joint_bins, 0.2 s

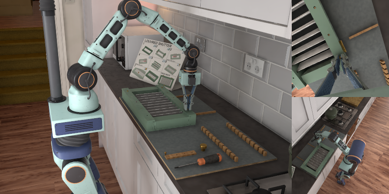R joints -12 35 -18 97 13 51 -91, 544 -14 90, -1 0 -100, 98 -19 -1, 7. Torso joints 424. Base. Camera -135 -1335 712, 30 88 -36, 95 -32 1

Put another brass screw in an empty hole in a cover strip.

121 129 119 128 134 129 169 32 128 128 128 128
